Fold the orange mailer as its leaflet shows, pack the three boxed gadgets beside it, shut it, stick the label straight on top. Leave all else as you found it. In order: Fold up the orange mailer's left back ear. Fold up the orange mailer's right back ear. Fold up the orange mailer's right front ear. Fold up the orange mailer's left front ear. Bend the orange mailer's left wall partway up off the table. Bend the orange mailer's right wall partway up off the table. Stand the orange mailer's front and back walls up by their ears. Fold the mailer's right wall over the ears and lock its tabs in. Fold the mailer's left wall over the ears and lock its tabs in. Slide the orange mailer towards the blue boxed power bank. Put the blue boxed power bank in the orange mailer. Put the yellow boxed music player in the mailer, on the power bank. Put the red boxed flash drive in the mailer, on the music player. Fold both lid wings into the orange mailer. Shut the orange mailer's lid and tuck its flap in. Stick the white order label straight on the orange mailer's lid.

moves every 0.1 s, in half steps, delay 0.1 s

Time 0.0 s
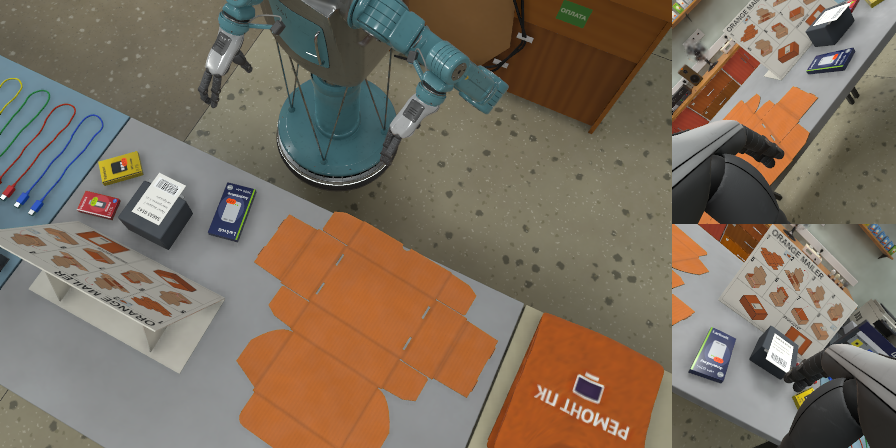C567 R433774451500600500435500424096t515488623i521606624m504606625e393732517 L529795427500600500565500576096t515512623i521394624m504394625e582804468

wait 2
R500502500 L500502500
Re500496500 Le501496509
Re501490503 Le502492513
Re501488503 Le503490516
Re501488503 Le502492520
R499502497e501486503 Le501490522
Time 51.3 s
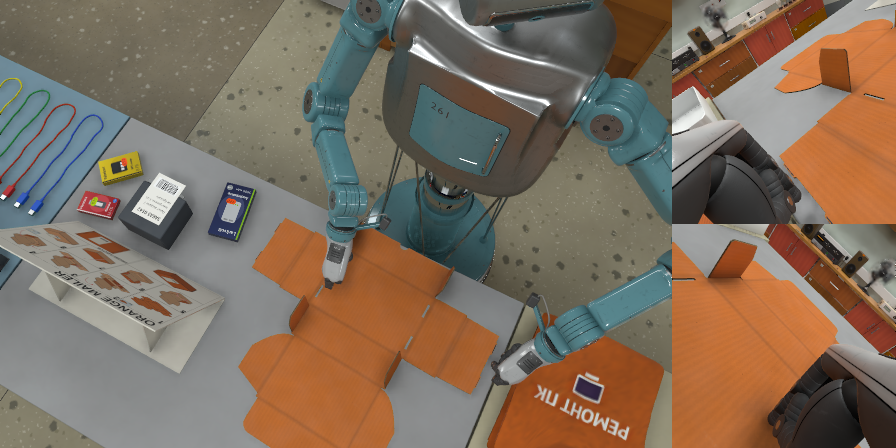C567 R494827355503600497464498407000t521544580i517549625m506543574e486791450 L578822305482597516566500575000t521456580i518452624m506456575e663756350

L491534495503498503500
Ri498509502 L492522499504500506500
L487514506511500512500
L482510509519500519500i499499500
L485510508523500525500
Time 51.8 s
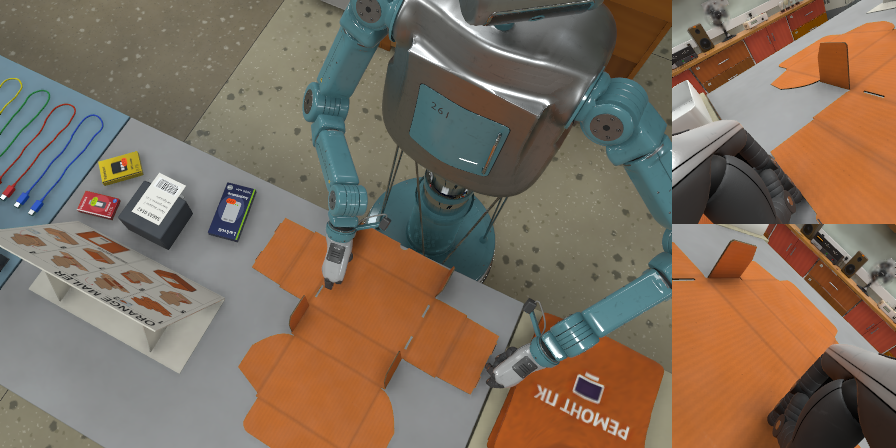C567 R494827355503600497464498407000t521544580i517548625m506543574e486791450 L576828305473593523565500576000t521456580i518455624m506456575e661759350

L487510508526500530500
L489510507528500531500i499497501
Ri498510503 L489508507526502530500
Ri498509502 L487504508524502529500
Ri498510502 L486498510523502527500i499495502
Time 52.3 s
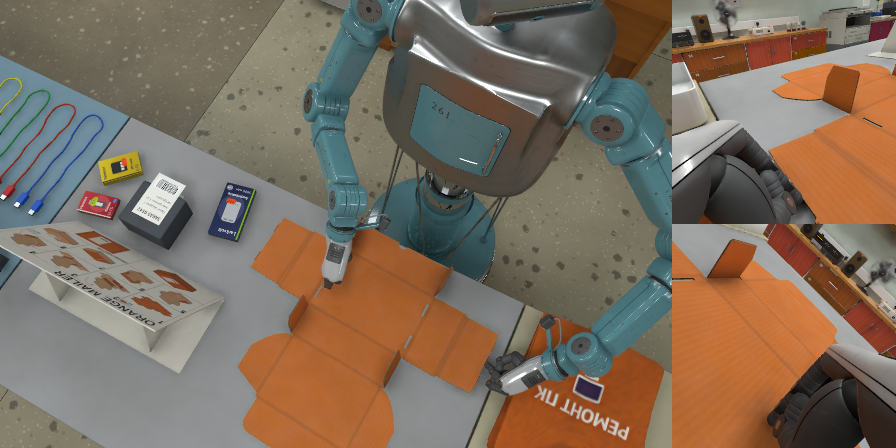C567 R494827355502600497464498407000t521544580i517549625m506543574e485791450 L575828305451576542565500576000t521456580i518457623m506456575e658765353

L483490511519502524500i498492503
Ri499508502 L480484514515502518500i499494502
L475478517508500507500i498492503
L482474509499500497500i499494502e516476491
Ri499507503 L488484504
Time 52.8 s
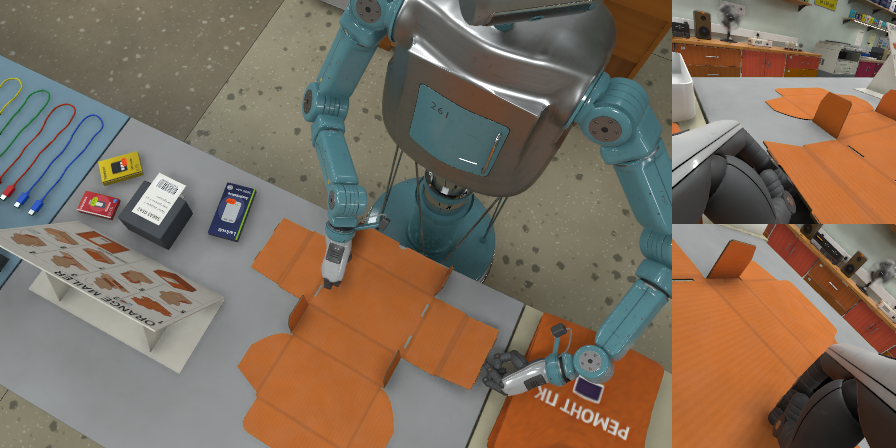C567 R493827355503600496464498407000t521544580i517550624m506543574e485791450 L572823308443566549565500576000t521456580i517451625m506456575e657767353

Ri499506503 L496494501i499497501
hold
Ri498509502 Li500499500
L496498499
L480482510497498495500
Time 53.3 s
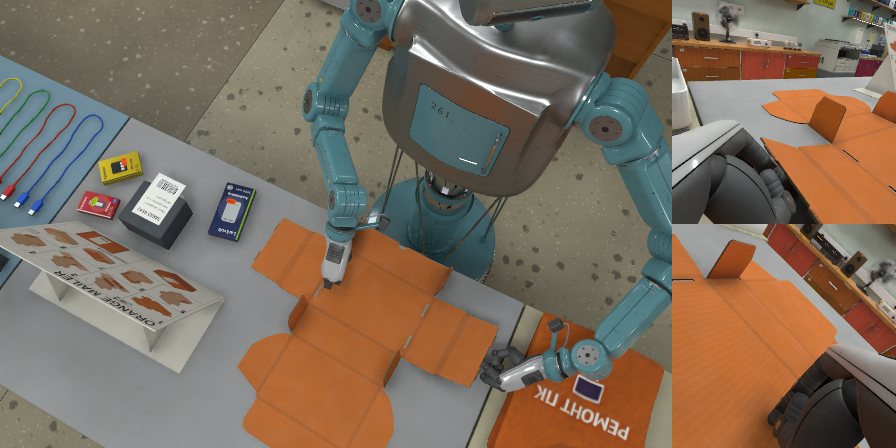C567 R493827355503600496464498407000t521544580i517549624m506543574e485792450 L571822308444567549565500576000t521456580i517448626m506456575e658765353

Ri499506502 L461460521493498489500i501505498
L450440529489500488500i500503499
Ri499505502 L445430530487500487500
L442432533488500485500
L440440534490500486500i499496502
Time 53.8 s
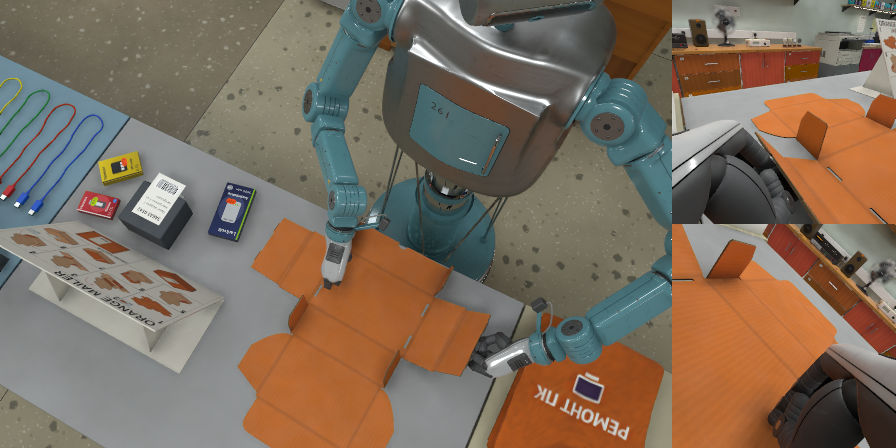C567 R493827355503600496464498407000t521544580i517548624m506543574e485791449 L559807316451577541565500576000t521456580i517451625m506456575e661753346

Ri499508502 L440454533490500486500
Ri499507501 L452466524488500485500i499497501
L499480496485500482500i500499500
Ri500502501 L550490466484500480500
Ri500500501 L574496455482500477500i500501500
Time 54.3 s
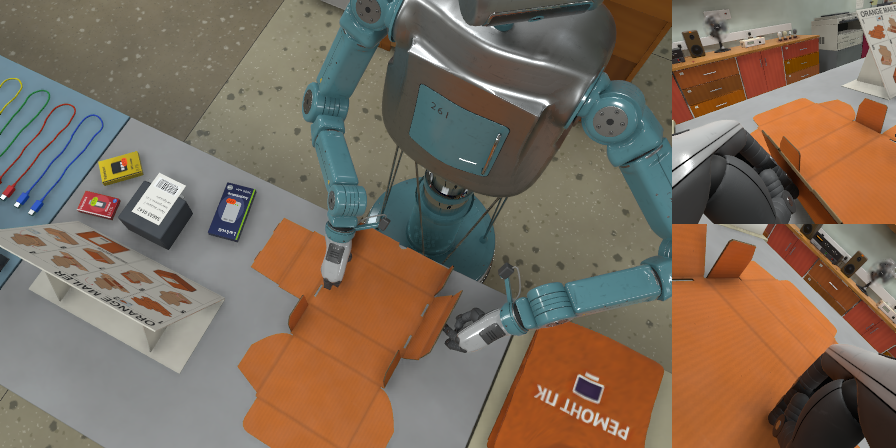C567 R493827355503600496464498407000t521544580i517549624m506543574e486792449 L555799318464588531565500576000t521456580i517448625m506456575e658751343

Ri500499500 L569498460482500477500i501504499
Ri500498499 L541500474488500485500i501505499
Ri500497499 L514500490i500503499
Ri501496499
Ri501495499 L500502500i500501500
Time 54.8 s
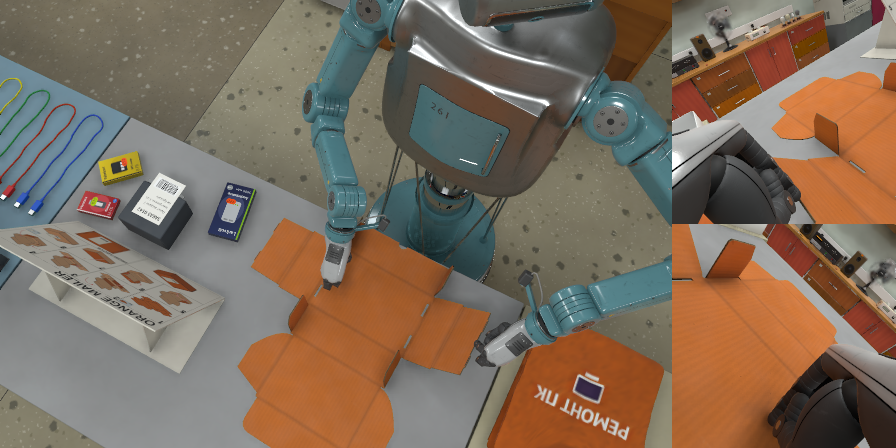C567 R493827354503600496464498407000t521544580i517547624m506543574e485791449 L565798312474594523565500576000t521456580i517452625m506456575e662746344

Ri500498499
R499520515505498497500i501496498 L487500506496500494500
R479500518504496493500i501494497 L456496525487500483500
R447482526501496490500i501496499 L428502543479498476500
R418474538496498486500i500498500e439474549 L416524548477498475500
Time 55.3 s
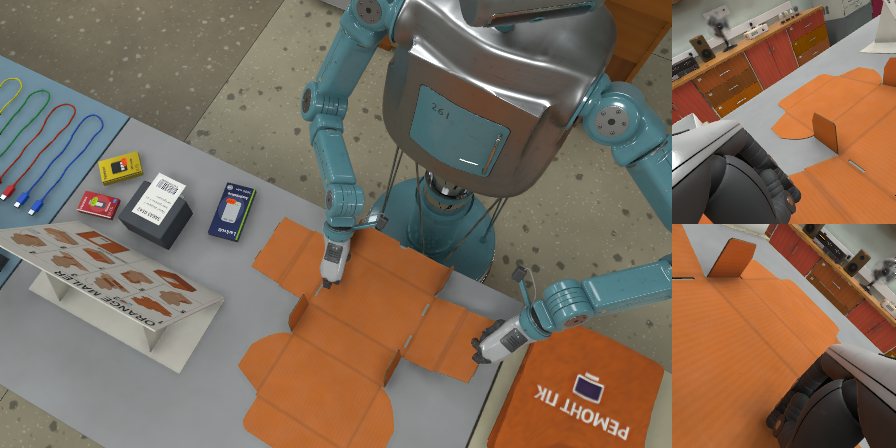C567 R491826357506600498465500406000t521544580i518542622m506543574e481790453 L560799315481597517565500576000t521456580i517453624m506456575e654753341

R405486550494500485500i499503502e435468567 L419548546482500479500
R403496556494500485500i499505502 L424566544488500485500
R403500556496500486500i499505502 L430578539492500491500
R403502556498500489500 L439588536494500494500
R404504552497500490500 L452586530494500494500
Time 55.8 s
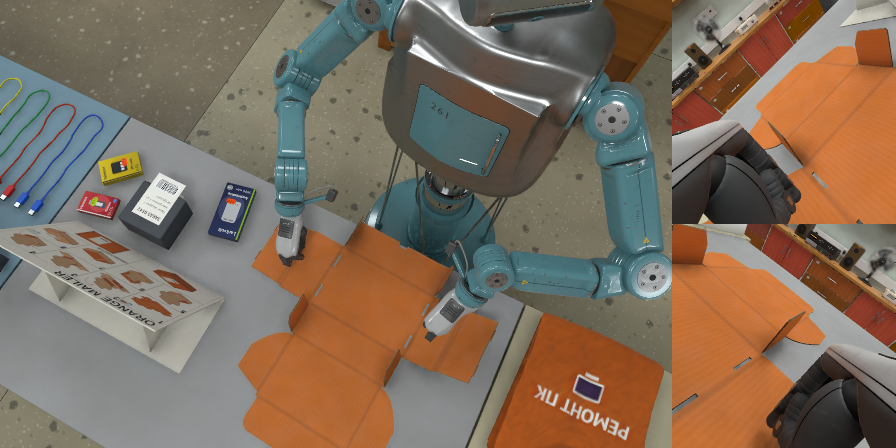C567 R463823372519598493466500406000t521544580i517547624m506543574e466781470 L539817327496600503564500577000t521456580i517453624m506456575e630771343

R409506551498500493500 L465570522
R424508544497500495500 L477554513e475520513
R456514525 L487540506
R484518509499500496500 L496530505
R498520499499500496500 L499530508i499495502
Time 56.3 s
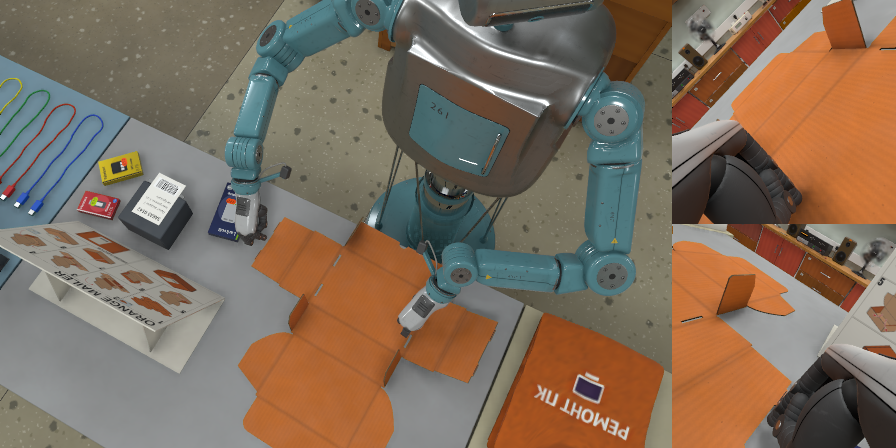C567 R448825381523597491466500406000t521544580i517548625m506543574e461775478 L533827330497600500564502577000t521456580i518457623m506456575e624776346

R504518495497500490500 Li499493503
R512512489494500481500 Li498491503
R517508489491500471500 Li499492503
R513508492488500466500
R513508492488500462500i500502501 Li499492503
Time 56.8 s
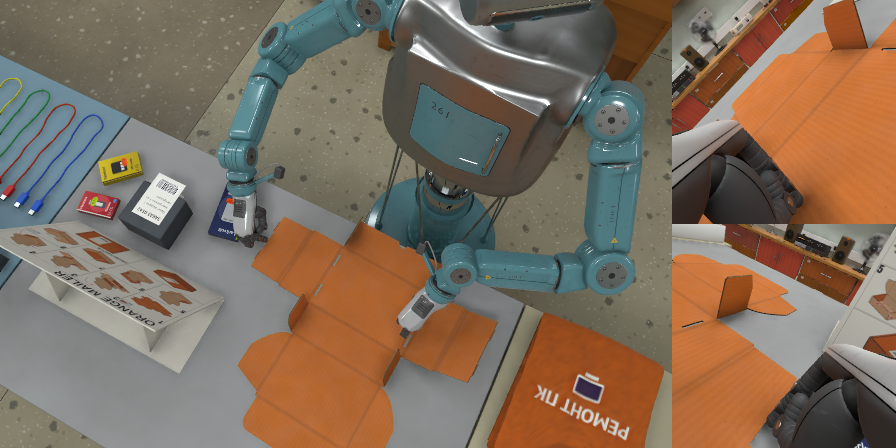C567 R449828380538592486465500406000t521544580i518546624m506543574e462776477 L532827330497600500564502577000t521457581i518458622m506456575e623776346

R513508492488500462500i499503501 Li498491503
R515506492488498462500i499504501 Li498489504
R518502491487498464500 Li498488504
R521494488488498466500 Li498487504
R526486486493498472500i499507502 Li498486505
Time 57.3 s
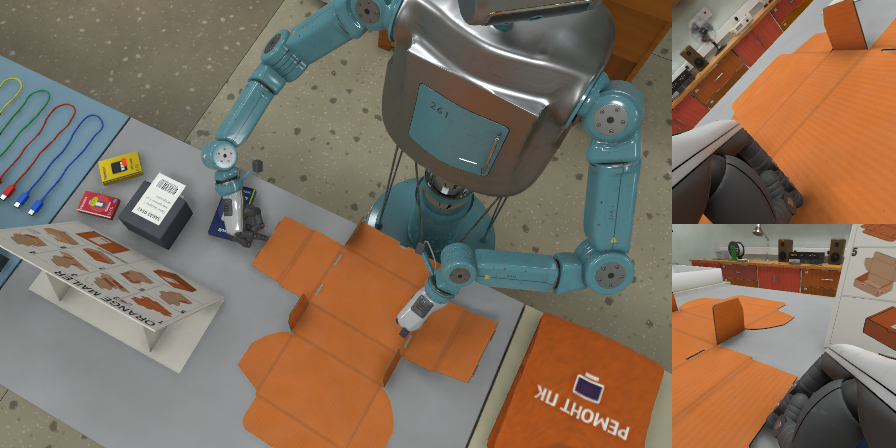C567 R449827380564573476465500406000t521544580i518544623m506543574e464779472 L532827330497600500564502577000t521457580i518459622m506456575e623776346

R524480485496498482500i499508503 Li498486504
R527478484498498493500i499509503 Li498485504
R529480484501498503500 Li497484505
R527492488i499508503 Li497483505
Ri498510503 Li497482506
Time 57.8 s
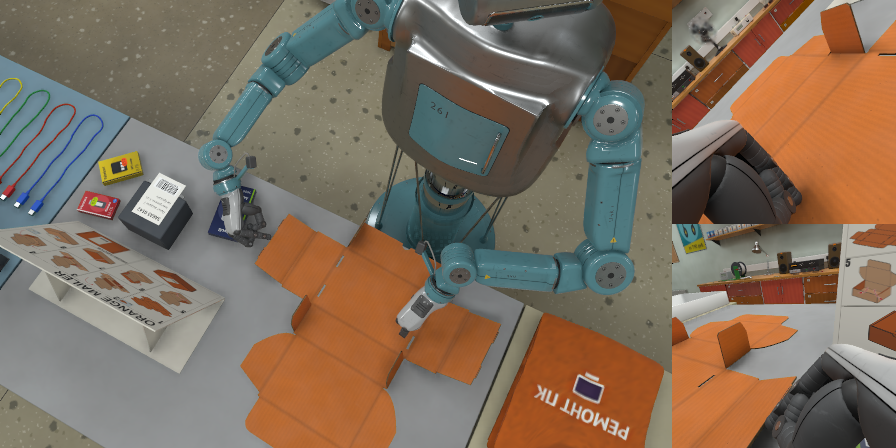C567 R451820378569568473465499406000t521544580i518543623m506543574e463778473 L532827330496600500564502577000t521456580i518456623m506456575e623776346

Ri498511503
Ri498512504 Li497482505
R522506493i498513504 Li497481505
R526492492503498503500i498514504 Li497481505
R530482491504500506500i498513504 L504530506i497480505
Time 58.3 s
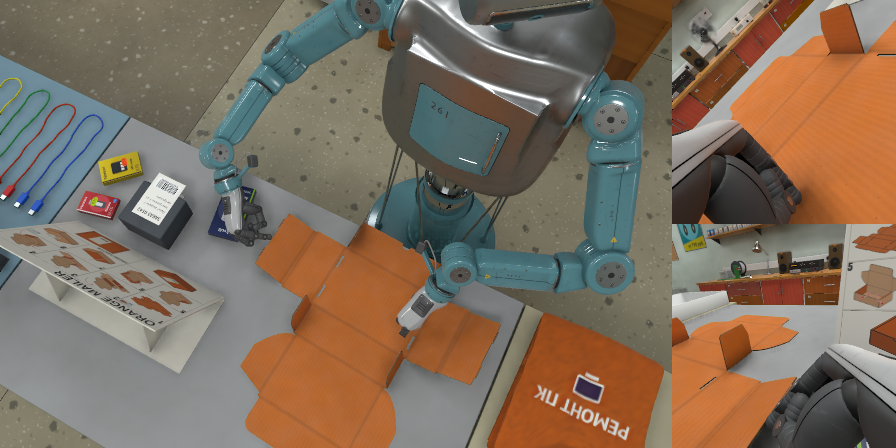C567 R452820378569568474465500406000t521544580i518544623m506543574e463778474 L532827330496600500564502577000t521456580i518455622m506456575e623776346

R529484489i498512503 Li497484505
R515498492i498512503 Li497483505
R492514504i498510503 Li497482505
R477530513i498515504 Li497483505
R475548513i499508502 Li497484505
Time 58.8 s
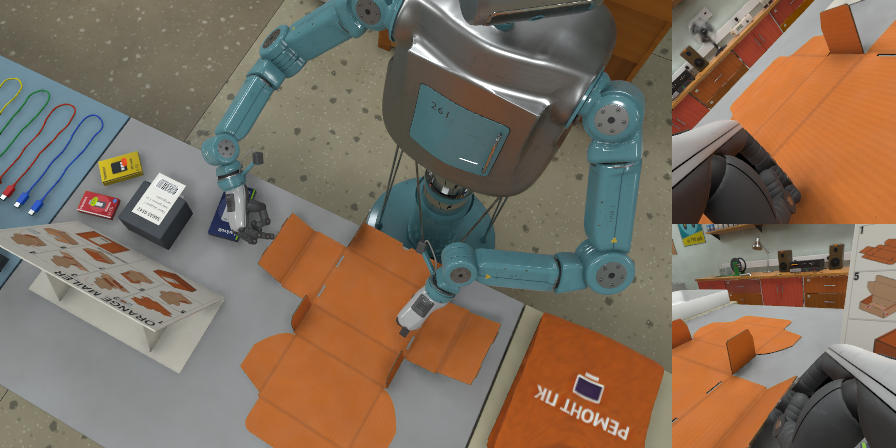C567 R452819379567570475465500407000t521544580i516557627m506543574e463777475 L532827330496600501564502577000t521456580i518454622m506456575e623776346

R482554509i500497499 Li497486505
R496544501499500497500i501493499 Li498487505
R509528492499500496500i501493499 Li498488505
R520514486498500493500i501495499 Li498489504
R525502483498500493500i501496499 Li499496503
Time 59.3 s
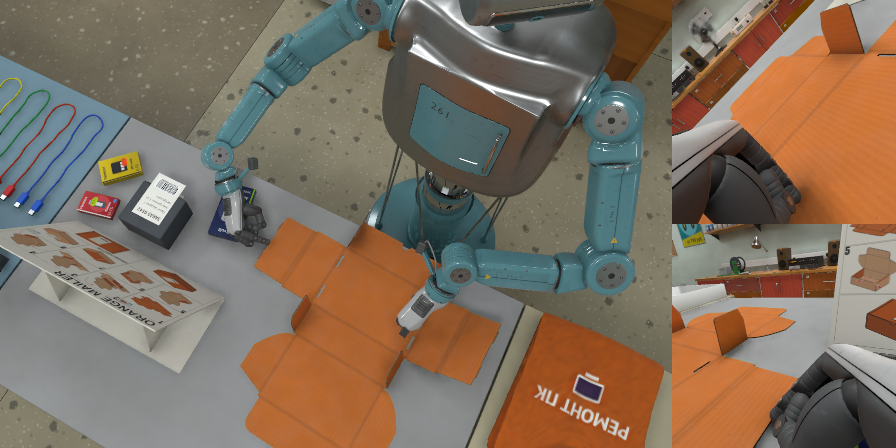C567 R451827379569568474464500407000t521544580i516552626m506543574e465780471 L532827330496600500564502577000t521456580i518455622m506456575e623776346

R529494484i501497499
R520480486i501496499 Li499497502
R516468491503500505500i500498499 Li500498501
R513470492502500507500 Li499495501
R506484496 Li499495502
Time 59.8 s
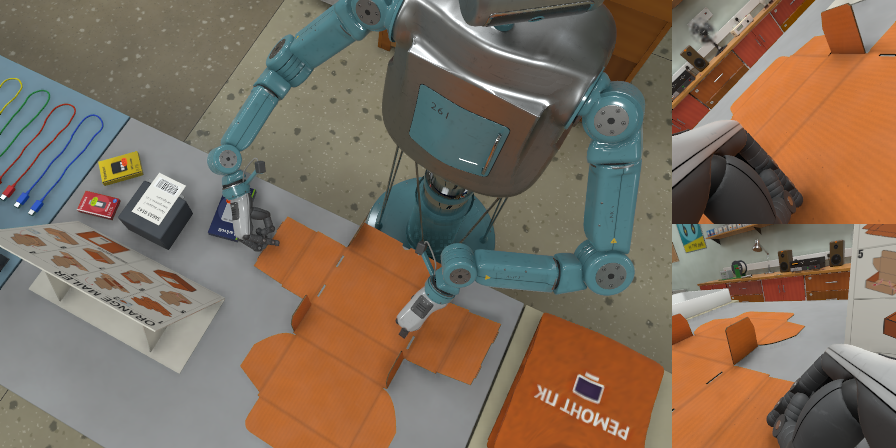C567 R457822376569568474465500406000t521544580i518547624m506543574e465780474 L532827329496600500564502577000t521456580i518459622m506456575e623776346

Li499494502
R498500499 Li499495502
hold
R495500503503500505500
R480498514508500520500 Li499496502
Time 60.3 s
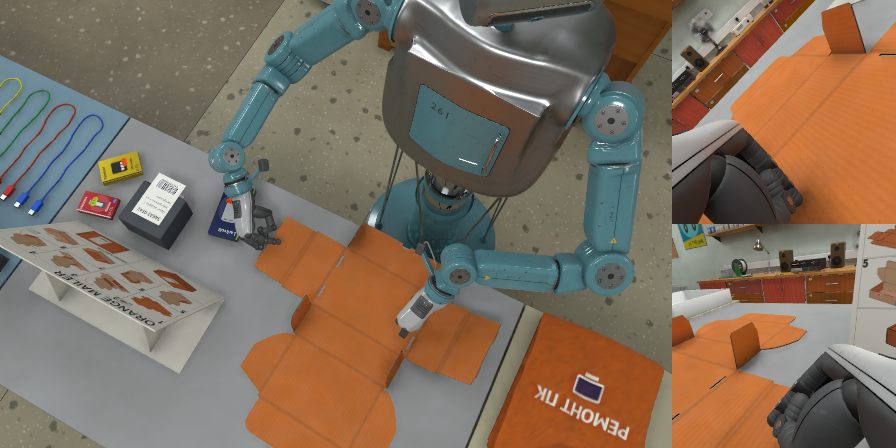C567 R457821376567569474464500407000t521544580i517547624m506543574e465779474 L532827329496600500564502577000t521456580i518458622m506456575e623776346

R469500523513500530500
R468508521514500534500 Li499497502
R476520515514498534500
R487524508513498536500
R497524501512500534500
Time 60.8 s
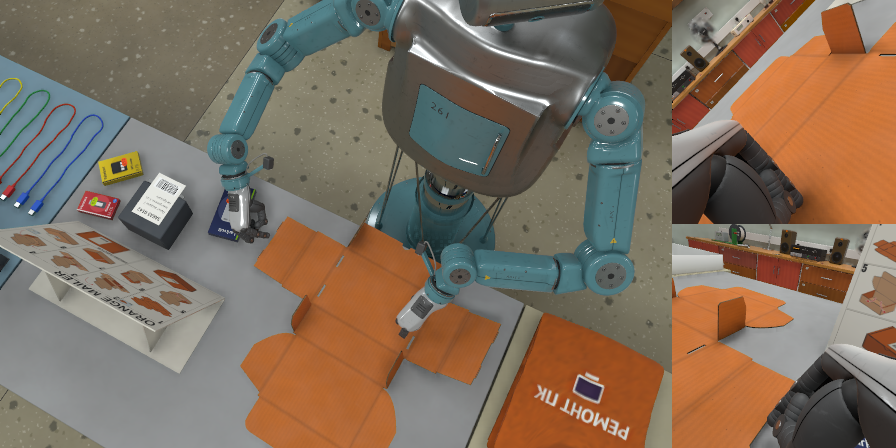C567 R449825381543589484465500406000t521544580i517547624m506543574e461774479 L532827330496600500564502577000t521456580i518459622m506456575e623776346

R506522496511500529500 Li499496501
R511516491508500520500e501502496 Li499492502
R517508487498500499500 Li499492502
R519506487492500480500i499503501 Li498490503
R511508493489500469500 Li498490503
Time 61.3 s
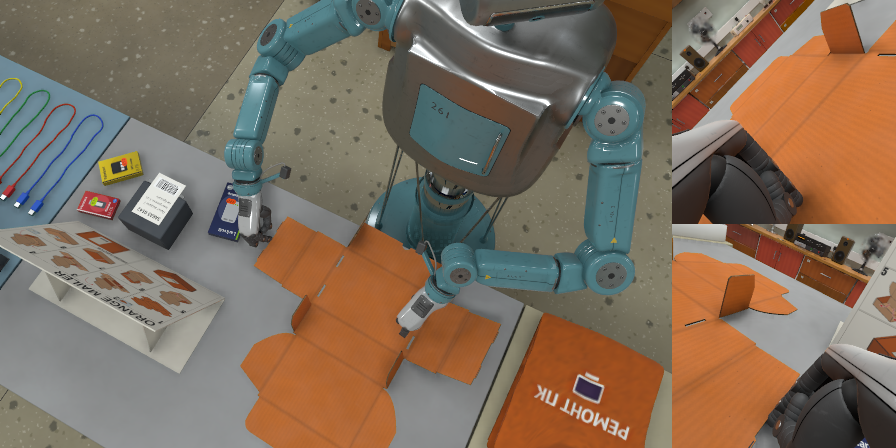C567 R451828380538592485464500407000t521544580i518546624m506543574e461775478 L532827330496600500564502577000t521457581i518458622m506456575e623776346

R509508492488500462500 Li498489503
R509510492488500462500 Li498488503
R511508493488498462500 Li498488503
R513502492487498464500 Li498487504
R516494491488498468500i499505502 Li498486504
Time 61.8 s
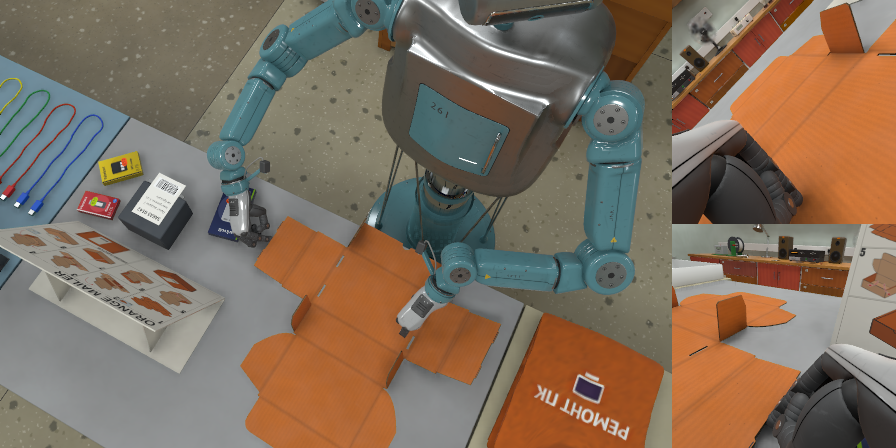C567 R453827379564573476465500406000t521544580i517547624m506543574e463778475 L532827330496600501564502577000t521457581i518457623m506456575e623776346

R506486494491500476500i499504501
R510482491495500484500 Li498486504
R515476488497500495500i500502500 Li498485504
R515476488501500503500i499505501
R506488494i500499500 Li497484504
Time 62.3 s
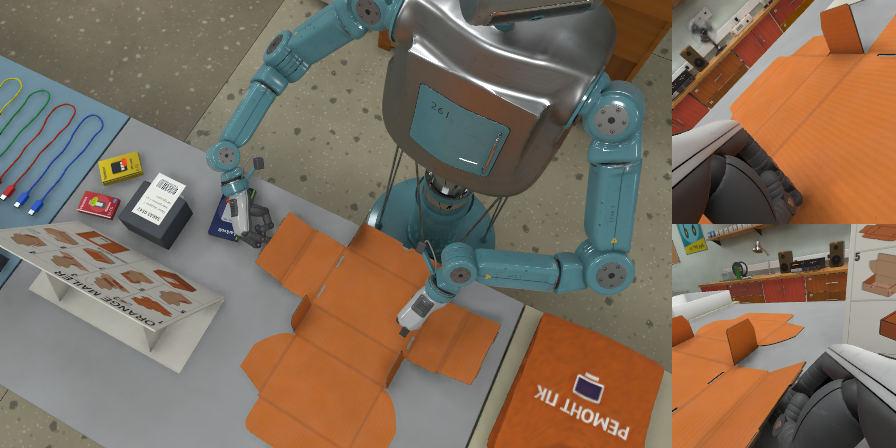C567 R456822378569567474465500406000t521544580i517550625m506543574e464778474 L532827330496600501564502577000t521457581i518457623m506456575e623776346

Ri500499500 Li497483504
Ri501497499
Ri501497499 Li497482505
Ri501496499
Ri500501500 Li497481505
R496502494i500499499 Li497482505
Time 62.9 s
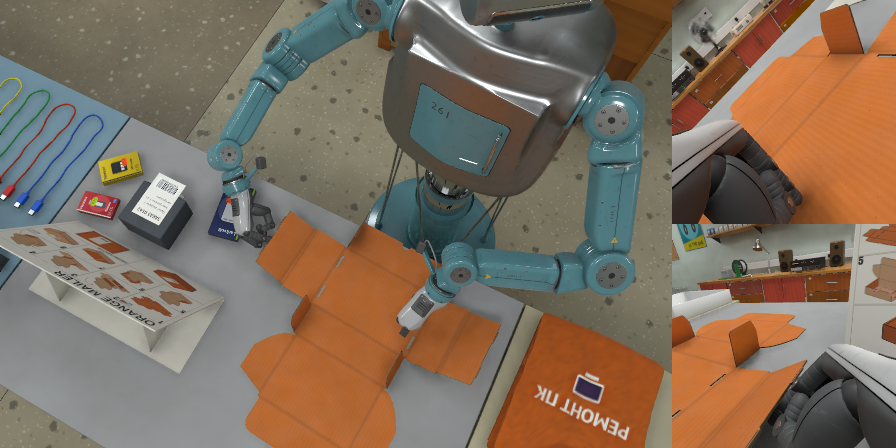C567 R456821378570567474465500407000t521544580i518547624m506543574e464778475 L532827330496600501564502577000t521456580i518456623m506456575e623776346

Ri500497499 Li497483505
Ri500495498
Ri500498499 Li497482505
Ri501496498 Li497481505
Ri500497499 Li497480505
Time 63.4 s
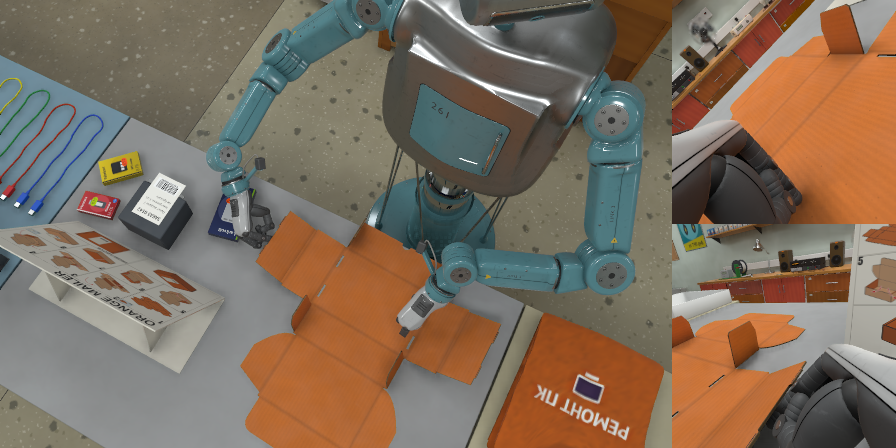C567 R456821377570567474465500407000t521544580i518543622m506543574e464778474 L532827330496600501564502577000t521456580i518456623m506456575e623776346

R512486489501500504500
R530466481503500510500i501496498
R543446472506500515500 Li497479505
R549434468507500517500 Li497479505
R554432465507500517500 Li497478505
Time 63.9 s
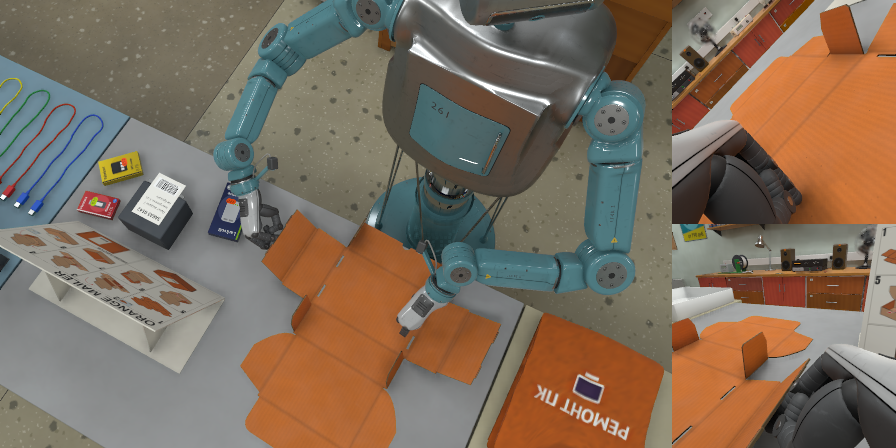C567 R465809372561576477464500407000t521544580i519538620m506543574e460775476 L532827330496600501564502576000t521456580i518455623m506456575e623776346

R557436462507500517500 Li497477504
R557450462507500517500 Li496476504
R554464465507500517500 L503528503
R510480491508500520500 L515502499i496476504
R454490523509500522500 L529466491503502497500i496476504
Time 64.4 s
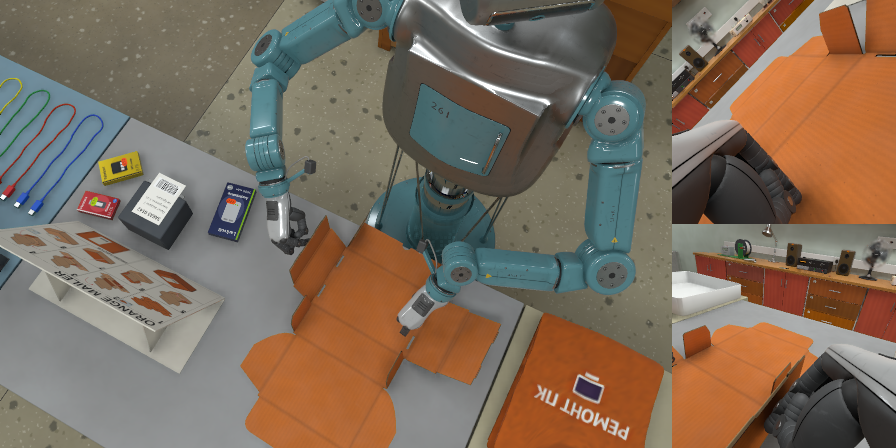C567 R473799366547587482464500407000t521544580i519538620m506543574e457773469 L534826330497600502565500576000t521456580i516442627m506456575e624776346

R427496541510500527500 L539428477502500501500i498482502
R431494542511498529500 L544404475504500506500i500499500
R468488521511498529500i498506504 L555406470506500506500i501508499
R513480492510500527500i498508504 L563416462506500506500i501510498e571434478
R542486476510500527500i498508503 L574430455506500506500i501510498
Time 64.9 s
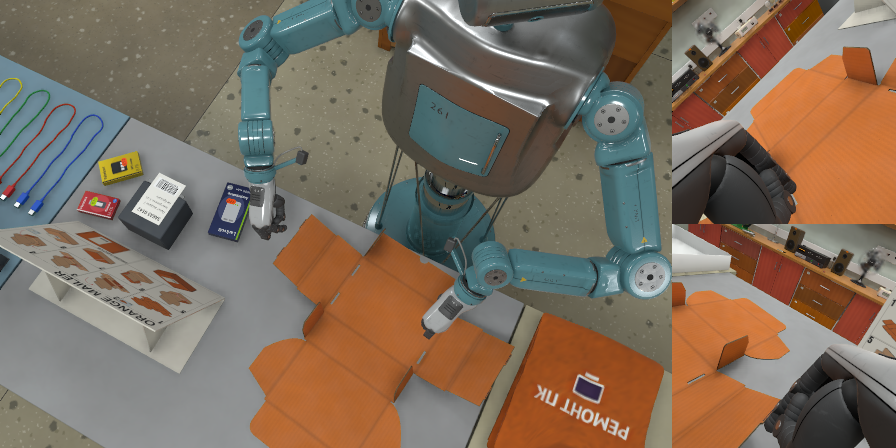C567 R465796371523597491465500406000t521544580i518545624m506543574e453766471 L548803322492600506565501576000t521456580i516445627m506456575e639764340

R549498472510500527500i500502501 L581444454506500506500i501507498
R534504482507500517500 L557466469505502504500i501505499
R513502492 L523486487i501504499
Ri500502500
R497502501500500500500
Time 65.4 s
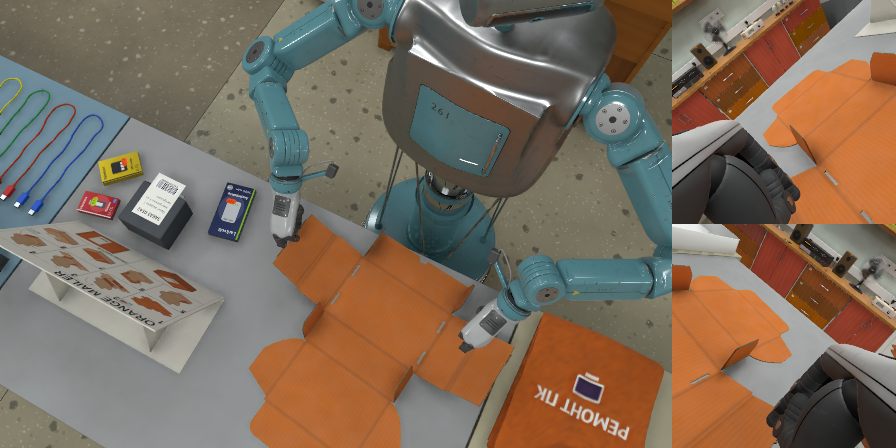C567 R470796369513599495465500406000t521544580i518547624m506543574e454769462 L558796317490599509565500576000t521456580i517452625m506456575e652753340

hold
hold
hold
Ri499500501
R502500501
hold
